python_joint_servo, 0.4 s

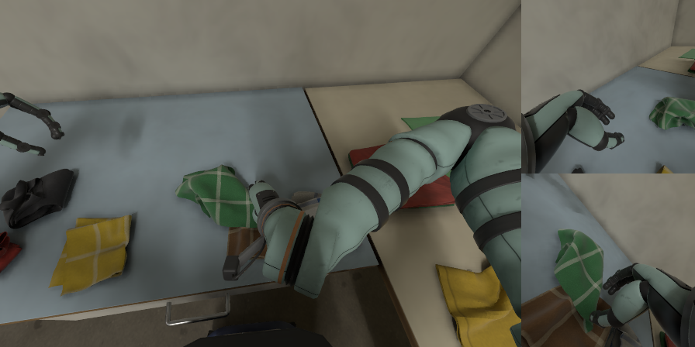R joints 95 41 -80 143 84 -132 156, 408 -27 181, 16 2 -99, 97 15 17, 40, tips 12 13 104, 18 66 105, 3 65 106. L joints 108 112 -92 113 149 -50 18, 496 312 308, -14 -53 -84, -97 25 0, 25, tips 13 -20 105, 18 -58 106, 3 -58 105. Torso joints 127. Base. Head -5 38. Camera 227 -6 567, 57 -7 -82, -8 -100 3
right.servo_j([1.656, 0.719, -1.397, 2.489, 1.463, -2.304, 2.727])
right.gripper.move(0.040)
right.move_thumb(0.012, 0.013, 0.104)
right.move_index(0.018, 0.066, 0.105)
right.move_middle(0.003, 0.065, 0.106)
left.servo_j([1.881, 1.949, -1.602, 1.973, 2.596, -0.879, 0.307])
left.gripper.move(0.025)
left.move_thumb(0.013, -0.020, 0.105)
left.move_index(0.018, -0.058, 0.106)
left.move_middle(0.003, -0.058, 0.105)
torso.move(0.127)
base.move(0.000, 0.000, 0.000)
head.move(-0.087, 0.664)

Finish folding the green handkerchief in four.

right.servo_j([1.674, 0.680, -1.459, 2.481, 1.497, -2.381, 2.880])
right.move_thumb(0.012, 0.013, 0.105)
right.move_middle(0.003, 0.065, 0.105)
left.move_thumb(0.012, -0.021, 0.105)
left.move_index(0.018, -0.059, 0.106)
left.move_middle(0.003, -0.058, 0.106)
